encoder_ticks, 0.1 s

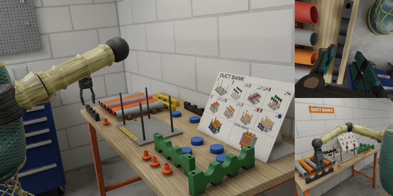R joints 106 17 74 99 104 78 -160, 688 117 98, -1 0 -100, -85 52 0, 52. Torso joints 566. Base. Camera -336 -1294 526, 72 64 -25, 64 -76 -10
3256,2238,2896,3173,3234,2930,226,52,566,0,0,2048

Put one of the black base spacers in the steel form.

3244,2241,2892,3162,3219,2924,164,52,566,0,0,2048
